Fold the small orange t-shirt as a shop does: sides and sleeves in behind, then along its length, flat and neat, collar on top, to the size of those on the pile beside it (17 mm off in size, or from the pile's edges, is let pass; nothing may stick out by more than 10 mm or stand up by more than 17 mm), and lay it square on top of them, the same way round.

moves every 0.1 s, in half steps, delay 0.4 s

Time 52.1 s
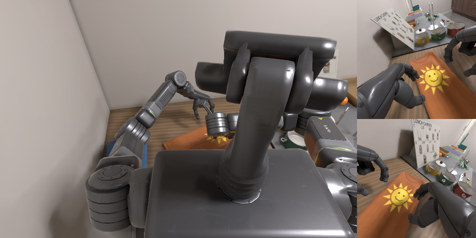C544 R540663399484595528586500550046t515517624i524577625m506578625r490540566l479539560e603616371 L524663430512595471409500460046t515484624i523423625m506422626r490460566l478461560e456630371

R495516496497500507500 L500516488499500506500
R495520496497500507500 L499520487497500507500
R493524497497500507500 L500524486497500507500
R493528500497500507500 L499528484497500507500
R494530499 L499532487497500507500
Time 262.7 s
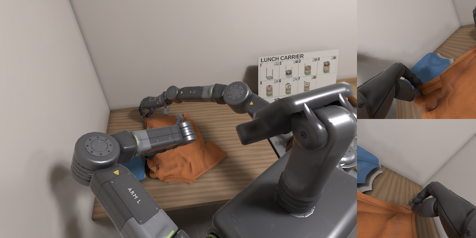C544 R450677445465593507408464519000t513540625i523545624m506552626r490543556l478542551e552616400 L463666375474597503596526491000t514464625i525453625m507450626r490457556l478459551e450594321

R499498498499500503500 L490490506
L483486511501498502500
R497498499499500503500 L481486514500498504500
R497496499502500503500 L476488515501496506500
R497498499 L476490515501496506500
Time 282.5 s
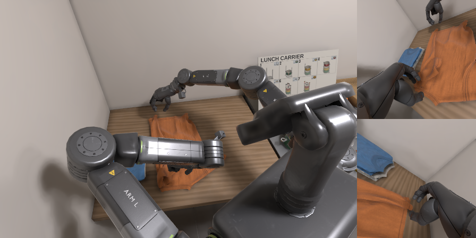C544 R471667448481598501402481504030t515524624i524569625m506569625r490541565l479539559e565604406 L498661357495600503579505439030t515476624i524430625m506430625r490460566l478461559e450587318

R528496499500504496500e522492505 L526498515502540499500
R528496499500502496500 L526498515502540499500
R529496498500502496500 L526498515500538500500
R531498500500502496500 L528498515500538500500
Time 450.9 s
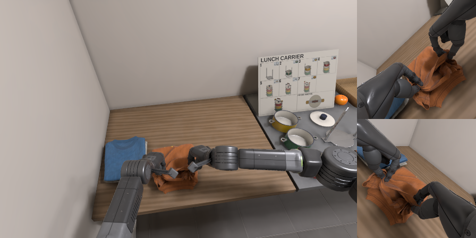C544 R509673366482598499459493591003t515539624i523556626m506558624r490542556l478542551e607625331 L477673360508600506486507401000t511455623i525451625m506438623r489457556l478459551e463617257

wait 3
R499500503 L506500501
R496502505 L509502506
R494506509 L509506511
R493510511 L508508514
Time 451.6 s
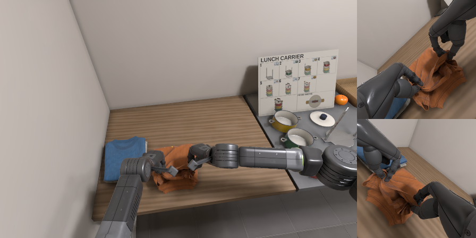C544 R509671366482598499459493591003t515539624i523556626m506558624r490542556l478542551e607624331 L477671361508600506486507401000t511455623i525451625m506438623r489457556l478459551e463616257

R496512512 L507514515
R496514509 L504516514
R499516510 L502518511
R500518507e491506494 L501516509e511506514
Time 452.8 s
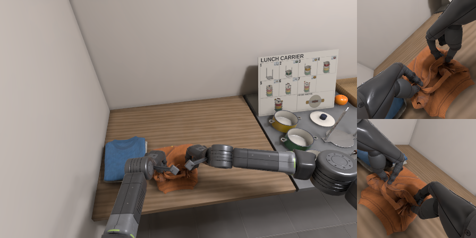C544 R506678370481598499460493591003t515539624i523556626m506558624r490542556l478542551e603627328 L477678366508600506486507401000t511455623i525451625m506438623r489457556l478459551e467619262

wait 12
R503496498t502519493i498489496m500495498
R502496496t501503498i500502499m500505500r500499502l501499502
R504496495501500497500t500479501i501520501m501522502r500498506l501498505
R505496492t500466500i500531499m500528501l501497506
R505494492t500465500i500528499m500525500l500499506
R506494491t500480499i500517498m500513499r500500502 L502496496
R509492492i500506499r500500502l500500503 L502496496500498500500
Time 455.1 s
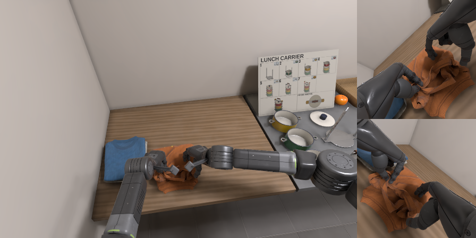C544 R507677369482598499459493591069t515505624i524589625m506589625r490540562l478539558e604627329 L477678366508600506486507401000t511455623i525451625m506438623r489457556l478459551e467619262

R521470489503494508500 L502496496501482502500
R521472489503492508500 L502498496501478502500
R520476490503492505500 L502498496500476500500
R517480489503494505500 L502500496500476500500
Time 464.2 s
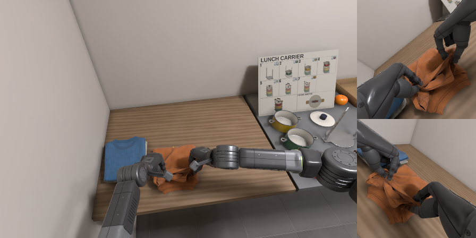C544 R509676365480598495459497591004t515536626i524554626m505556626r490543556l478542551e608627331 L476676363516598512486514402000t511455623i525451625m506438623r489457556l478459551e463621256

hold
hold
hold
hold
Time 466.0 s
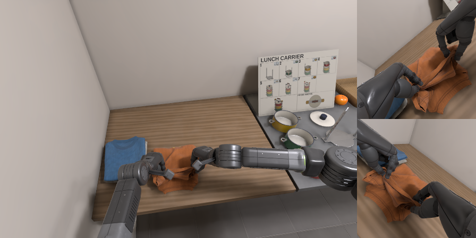C544 R511675366480598495459496591004t515536626i524554626m505556626r490543556l478542551e610627331 L476675363514599510486512402000t511455623i525451625m506438623r489457556l478459551e464619257

R499452510514500503500 L503452508511500498500
R499454510515500505500 L502452511511500498500
R498452513515500505500 L503452512513500499500
R501456516516500507500 L501454513515500498500
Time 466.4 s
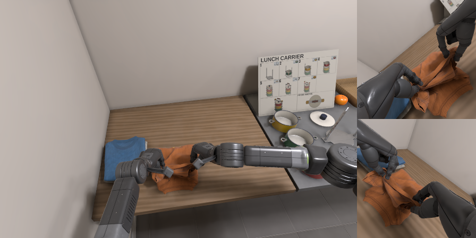C544 R511669367478597501460490591003t515536626i524554626m505556626r490543556l478542551e611624332 L476669364514598515486517402000t511455623i525451625m506438623r489457556l478459551e463618256

R500458519516500507500 L501458516515500498500
R500462519514500508500 L499464517513500499500e503496505
R498466520513500506500 L500468519513500499500e505496511
R500472519513500506500 L500472519512500500500
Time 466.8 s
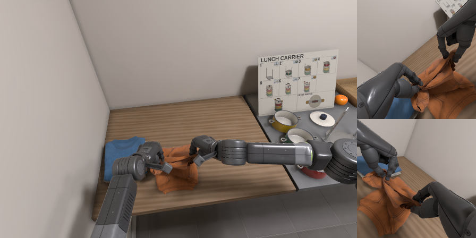C544 R510660370475596510460480590003t515537626i524554627m505556627r490543556l478542551e612620333 L476660366515596523487525404000t511455623i525451625m506438623r489457556l478459551e462616255

R501478516510500505500 L501478516511500498500
R501482513508500505500 L500482512
L501488506504500500500
hold
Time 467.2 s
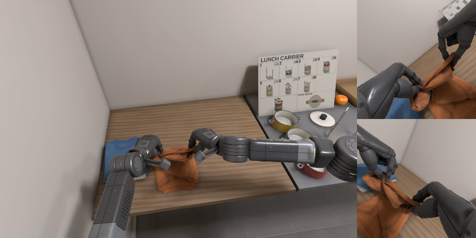C544 R509654374471594519461470587003t515537626i525555627m505556627r490543556l478542551e613618333 L475653370516594531487533407000t511455623i525451625m506438623r489457556l478459551e462615255

R503496498
hold
hold
hold
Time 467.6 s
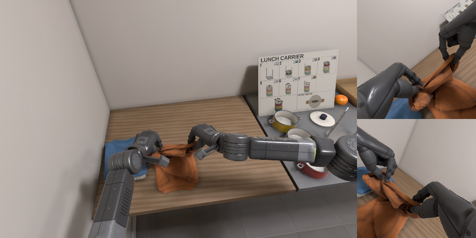C544 R509651377469592523462466586003t515537626i525555627m505556627r490543556l478542551e613617333 L475651373517592535487537408000t511455623i525451625m506438623r489457556l478459551e463616256

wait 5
B505500499
B514500498
B526499496
B537499494
B546498492
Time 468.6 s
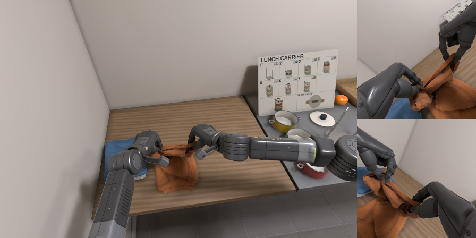C544 R509651377469592523462466586003t515537626i525555627m505556627r490543556l478542551e613617333 L475651373517592535487538408000t511455623i525451625m506438623r489457556l478459551e463616256

B551498492
B554498492
L504494495 B554499491
B551499491
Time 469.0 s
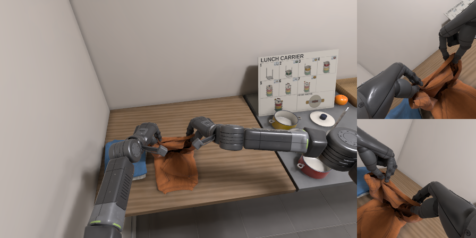C544 R507651388469592523463466586003t515537626i525555627m505556627r490543556l478542551e611618342 L473651385517592535486538408000t511455623i525451625m506438623r489457556l478459551e460616267

B544499493
B536499495
B526499496
B514499497
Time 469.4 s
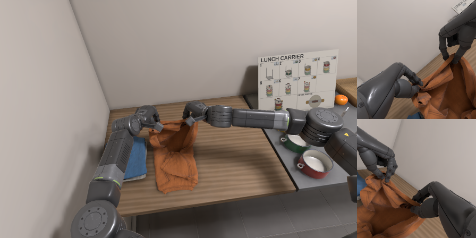C544 R504651412469592524465466587003t515537626i525555627m505556627r490543556l478542551e607617362 L470651410518592534484537409000t511455623i525451625m506438623r489457556l478459551e454616291

hold
hold
hold
hold
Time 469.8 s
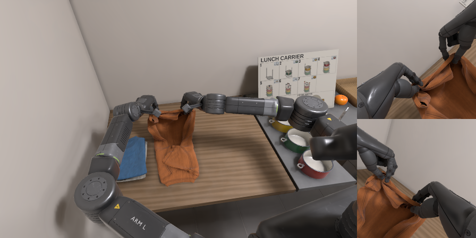C544 R502651426470592524466466588003t515537626i525555627m505556627r490543556l478542551e604617377 L468651424519592534482537409000t511455623i525451625m506438623r489457556l478459551e450616307

hold
hold
hold
hold
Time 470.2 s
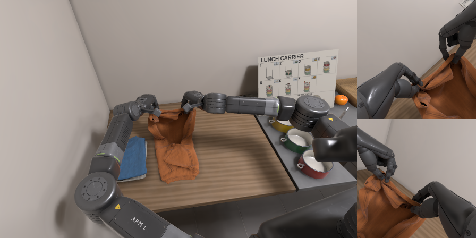C544 R503650426470592525467465588003t515537626i525555627m505556627r490543556l478542551e604617378 L469650424519592535482538409000t511455623i525451625m506438623r489457556l478459551e450616309

hold
hold
hold
R503502505 L503502505
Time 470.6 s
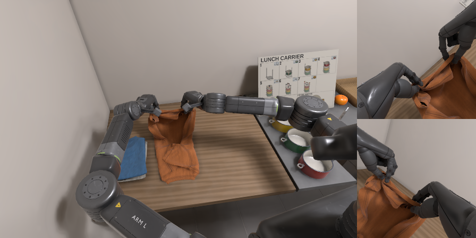C544 R502651427470592524467466588003t515537626i525555627m505556627r490543556l478542551e604617378 L469651425519592534482537409000t511455623i525451625m506438623r489457556l478459551e450616309

R503508512 L503508512
R503516520 L504516518
R501520525501498502500 L505520523502498499500
R502524529 L502526527
R503528531503498501500 L502530529503496501500
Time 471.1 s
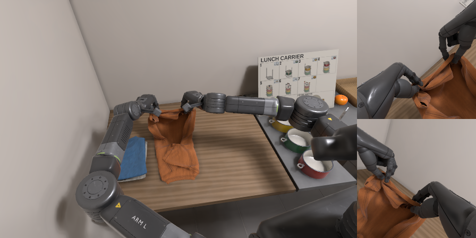C544 R502651427470592524467466588003t515537626i525555627m505556627r490543556l478542551e604618378 L468651425519592534482538409000t511455623i525451625m506438623r489457556l478459551e450616309

R502530534 L503534531
R503536536 L503536531503496501500
R503538536503500501500 L504538533
R502540534 L503540531502496499500
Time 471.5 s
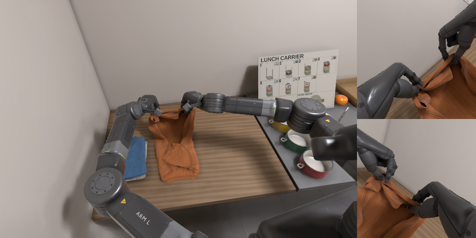C544 R502655432469592524466466588003t515537626i525555627m505556627r490543556l478542551e603620378 L469655430519592535483538409000t511455623i525451625m506438623r489457556l478459551e453619314

R503540531 L502540529502496499500
R503542531503500501500 L502540527503496501500
R501540525 L502540522501496502500
R502538522 L503536520503494501500
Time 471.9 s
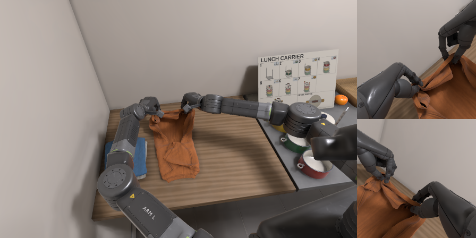C544 R502662439469592525466465587003t515537626i525555627m505556627r490543556l478542551e600624376 L468663436518591536485539409000t511455623i525451625m506438623r489457556l478459551e458624320

R502534518502500499500 L503534517
R503532517503502498500 L503530512503496501500
R501524513 L502524511501496502500
R504518510 L503516508
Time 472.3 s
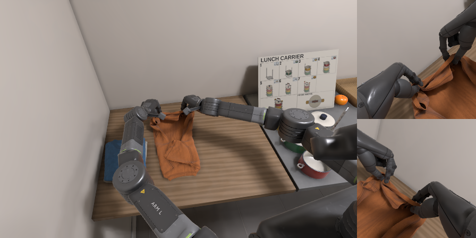C544 R502671445469592526465464587003t515537626i525555627m505556627r490543556l478542551e596628374 L468671442518591537487540409000t511455623i525451625m506438624r489457556l478459551e466630326

R502510503 L504508502
hold
hold
hold
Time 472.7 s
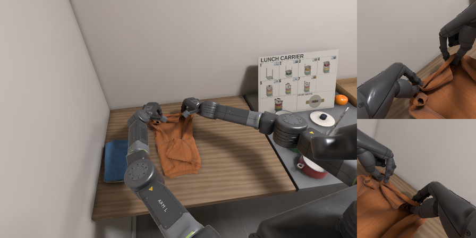C544 R502677449470592527465463586003t515537626i525555627m505556627r490543556l478542551e591632371 L468678445517591539490541409000t511455623i525451625m506438624r489457556l478459551e472634330

hold
hold
hold
L504494495
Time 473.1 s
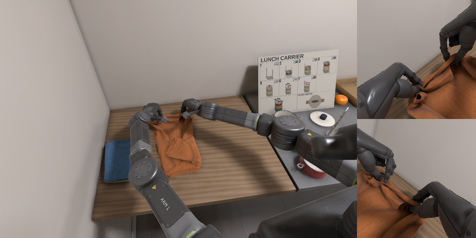C544 R502679450470591528466463586003t515537626i525555627m505556627r490543556l478542551e589632370 L468679446516591539490541409000t511455623i525451625m506438624r489457556l478459551e474634331

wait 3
R503496498501500502500t502526490m500487494 Lt506483493
Rt501516494i498494497m501494496r500499502l500499501 L503496498502500499500t505493497i498503499m500501500r500501502l500501501
R504498500504500502500t500497498i500510500m501508498r500499504l501498505 Lt504512501i500488501m501493501r500501504l501502505
Rt500484499i500517500m501517498r500498508l501497506 L504496500503500498500t504525501i500475501m501488501r501502508l501503506
R503498501504500502500t499480499i499519499m500518499r500499505l501499507 Lt505527501i500476500m501488501r500501505l501501507
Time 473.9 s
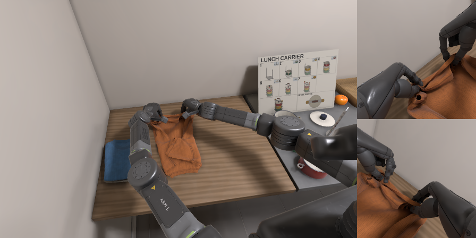C544 R502679450470591528466463586003t515537626i525555627m505556627r490543556l478542551e589632370 L468679446516591539490541409000t511455623i525451625m506438624r489457556l478459551e473634331

R503496501504498502500t499483500i499513499 L503496501504500500500i499483499m500493501
R503496501506500501500t500493500i499505499m500504500r500500502 L502494499504500500500t500507500i499495499r500500502
R503494501506500501500t500499500 L503494501504500500500r500500502
R503492501507500503500i500499500r500500502 L501492502507500500500r500500502
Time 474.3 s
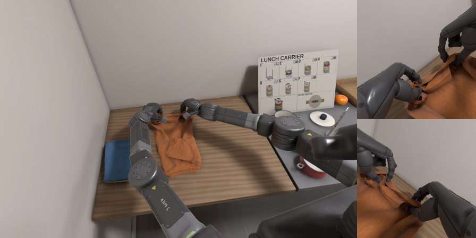C544 R502679450469591529466461586022t515530625i524567627m506567625r490541561l479539556e590633371 L468679446517590540490542410022t514469624i525435626m506430625r490459561l478461556e474634331

R504492502507500503500r500500502e498496501 L501490502509500499500r500500502
R505490504507500503500 L499488503509500499500
R506486506507500503500 L501486502506500499500
R507484503 L502486499504500500500
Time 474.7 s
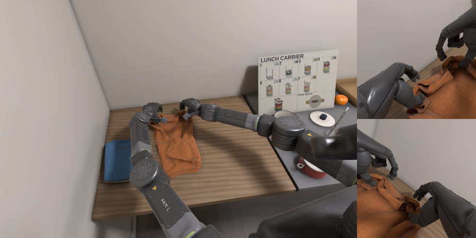C544 R501678451468589532466458584041t515519624i523575625m506575625r490541564l479539559e590633371 L468678447517589543490545411041t515481624i524425625m506425625r490459564l479461559e475635331

R508482502503500501500 L502482499
R508478497 L500478496
R510474496 L499472494
R515468498498500501500 L497466492
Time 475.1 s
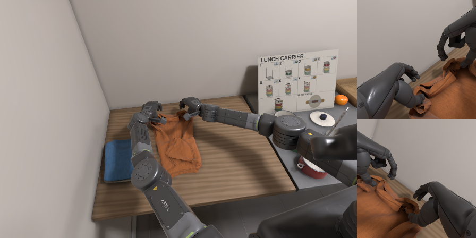C544 R501677452467587535467454582041t515519624i523574626m506575625r490540566l479539559e591633371 L467677448518587547491549413041t515481624i524425625m506425625r490460566l479461559e476636332

R520462497497500499500 L496460493
R521458496496500498500 L496456493498500501500
R523454495494500499500 L495454491e485468498
R524450492492500498500 L495448489496500500500e483462496
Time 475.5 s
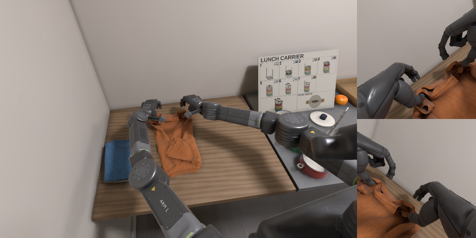C544 R503673453467587536467453582041t515519624i523574626m506575625r490540566l479539559e593631373 L467673449518586548491550414041t515481624i524425625m506425625r490460566l479461559e474635331

R526448493492500498500 L494448490496500500500e486464497
R519466493 L499462491496500500500e494478501
R510484496
R503496498499500498500
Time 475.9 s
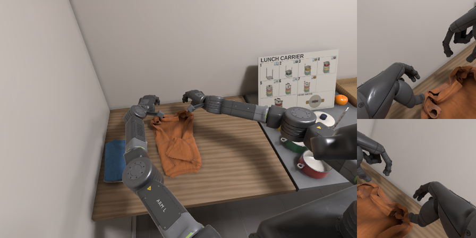C544 R506666452467588534467456583041t515519624i523574626m506575625r490540566l479539559e598627375 L465666448518587547491549413041t515481624i524425625m506425625r490460566l479461559e471631329

hold
hold
L502496496
hold
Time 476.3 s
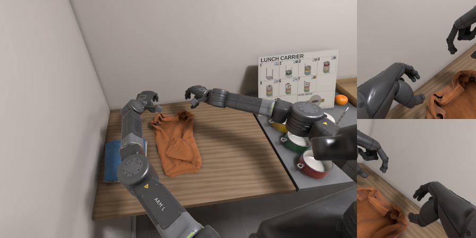C544 R509660452468590531466459585040t515519624i523574626m506575625r490540566l479539559e603623377 L464660447518588545491547412041t515481624i524425625m506425625r490460566l479461559e468626328

hold
hold
hold
R504496491500496500500t500498500i500502500m500502500 L504496495t500499500i500502500m500502500
R503496482499494498500t500493500i500507500m500507500 L504496495498500501500t500497500
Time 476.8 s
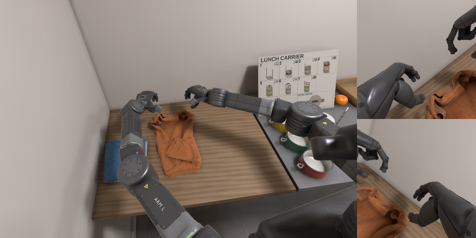C544 R509660451469590531466459585040t515519624i523574626m506575625r490540566l479539559e602623377 L464660447518588545491547412041t515481624i524425625m506425625r490460566l479461559e468626328

R504496476496492498500t500490500i500510500m500509500 L503496493497498502500t501490499i499505500m500505499r500500498l500500499
R501496471496490498500 L505496492495498503500t500498500i500501500m500501500r500500501l500500501
R502496468495488496500i500504500 L504496491r500500501
R501496464495486496500e515488505 L504496491496500500500
R501494460494486494500 L504498491494498501500
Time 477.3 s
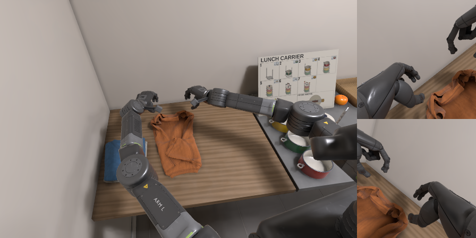C544 R509660450469590530464460584048t515515624i523579626m507579625r490540566l479539559e604623378 L464660447518588544491546412038t515480624i524427625m506427625r490460566l479461559e468626328

R501496457494484494500 L504498491492498503500
R502496454494484494500 L504498491492498503500
R500496451494482494500 L503498489492498503500
R498496447496480493500 L504498488492498503500
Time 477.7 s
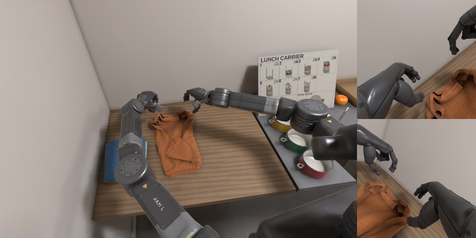C544 R509660444469592524456463582060t515509624i524584626m507584625r490540566l479539559e607622379 L464660445516590541491543410035t515478624i524428625m506428625r490460566l478461560e467625328

R497496446495478491500 L504498488492498503500
R496496444495476491500 L503500489492498503500
R496496441495476491500e508486502 L505500490490498504500
R496498437495474491500e508486502 L505500490490498504500
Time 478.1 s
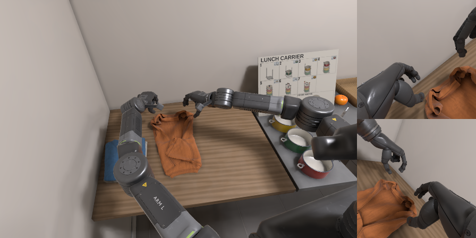C544 R509660435471594518446468578060t515509624i524584626m507584625r490540566l479539559e611620379 L464661444514592537492538408035t515478624i524428625m506428625r490460566l478461560e466623327

R495498435496474490500 L504500488490498504500
R494498433496474490500 L504502488490498504500
R490498431498472489500 L504502488490498504500
R488500427498468489500 L504502488490498504500
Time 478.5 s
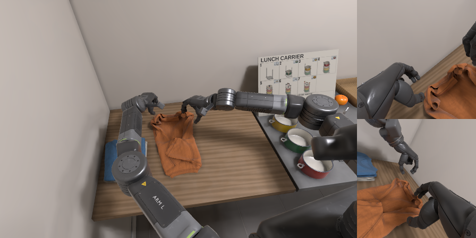C544 R508660424474596511433474569060t515509624i524584626m507584625r490540566l479539559e613618380 L464661442512594532492533406035t515478624i524428625m506428625r490460566l478461560e465621327

R486506420500464488500 L506504487489498505500
R482512414500464486500e479494497 L505504485486496504500
R480516411500462486500e472496496 L505506485486496504500
R480520414500462486500e468498494 L503506486489496505500
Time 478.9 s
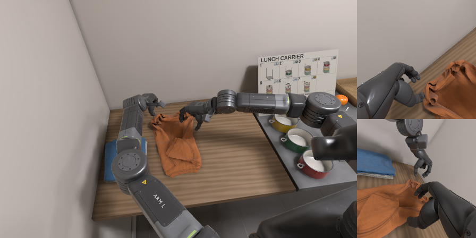C544 R506660413478597506421479558060t515509624i524584626m507584625r490540566l479539559e614616380 L465662440510596527493527404035t515478624i524428625m506428625r490460566l478461560e465619327

R482524417500462486500 L503510486489498505500
R481524424500466486500 L504508488489498505500
R483526431500470488500 L503510489490498504500
R488526442501474490500 L504510491493498504500
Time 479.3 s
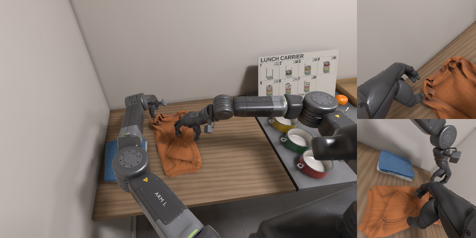C544 R503662395487599501407488535060t515509624i524584626m507584625r490540566l479539559e611615380 L465664437507598518495518402035t515478624i524428625m506428625r490460566l478461560e466616328

R491526451500478493500 L505512492495498503500
R497524464500484496500 L506512494
R500524477498490497500 L502514496498500501500
R504524483499494498500 L503516498
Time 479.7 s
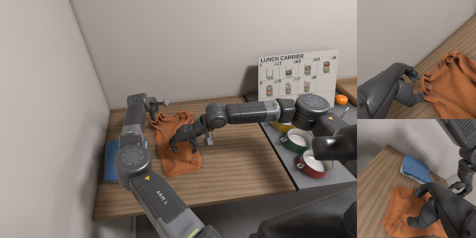C544 R499668381496600500401496513060t515509624i524584626m507584625r490540566l479539559e605616378 L465666435505599511496511401035t515478624i524428625m506428625r490460566l478461560e467615328

R503526486 L503518498
R503524489500496500500 L503520498
R502524492 L502520496
R503522493 L503518498500500500500
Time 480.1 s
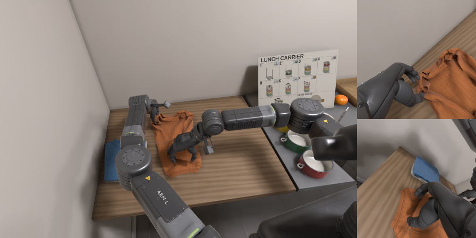C544 R498673375500600499400500503060t515509624i524584626m507584625r490540566l479539559e601619377 L465669435503600509496509401035t515478624i524428625m506428625r490460566l478461560e467616329

R503520493 L502518499
R504518495 L502516499
R502518496500498500500e497506499 L502516496
R502516496 L503514498
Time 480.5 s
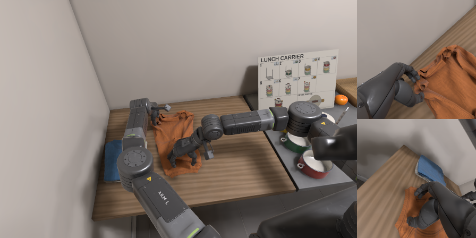C544 R499678373500600499400500501060t515509624i524584626m507584625r490540566l479539559e601622377 L465674435504600509496509400035t515478624i524428625m506428625r490460566l478461560e468619329

R502512499 L502512496
R502506499501500502500 L503506498
hold
L503498498
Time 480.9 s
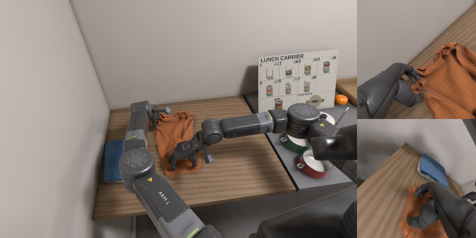C544 R499682372500600499400500500060t515509624i524584626m507584625r490540566l479539559e601624377 L465678435504600509496509400035t515478624i524428625m506428625r490460566l478461560e469621329

hold
hold
hold
hold
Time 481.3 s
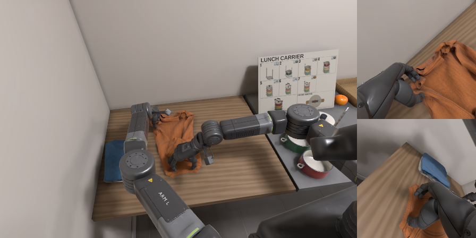C544 R499684372499600500400499500060t515509624i524584626m507584625r490540566l479539559e601625377 L465679435504600509496509400035t515478624i524428625m506428625r490460566l478461560e469622330

R503498498 L503496498497500499500t500498500i500502500m500502500
R503500498 L504498500493500500500t500496500i500505500m500505500
R503502498 L506498501491500501500m500505500
R502504499 L506500501489500502500t500496500i500505500m500505500
R502504499 L503500501491500501500t500496500i500505500m500505500
R502502499 L504500500491500501500i500505500m500505500
L503498498t500496500i500505500m500505500
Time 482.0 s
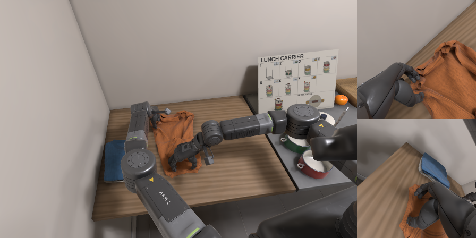C544 R499684372499600500400499500060t515509624i524584626m507584625r490540566l479539559e601625377 L465679435504600507496507400032t515477624i524430625m506430625r490460566l478461560e470622331

Lt500496500i500505500m500505500
Rm500501500 Li500505500m500505500
Rt500501500 Lt499496500i500506500m500505500
Lt499496500i500506500m500505500
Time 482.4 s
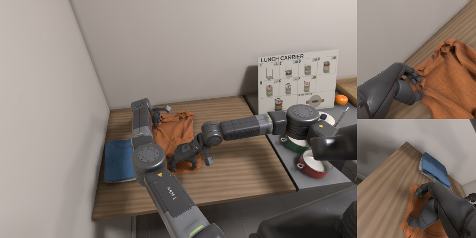C544 R499685372499600500400499500060t515509624i524584626m507584625r490540566l479539559e601626377 L465680435504600501496501400021t515472624i524436625m506436625r490460566l478461560e477623335

Lt500496500i500506500m500506500
Lt500496500i500506500m500506500
Rm499501501 Lt500495500i499506499m500506500
Lt500495500i499506498m500506499
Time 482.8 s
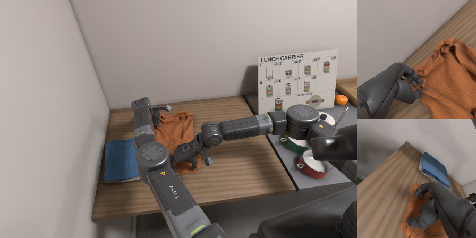C544 R499685372499600500400499500060t515509624i524584626m507584625r490540566l479539559e601626376 L465680435504600500496500400012t516468624i524441626m506441626r490460566l478461560e478623336

Lt500495500m500505499
Lt500494499
Lt500492499i500501500
Lt500492499
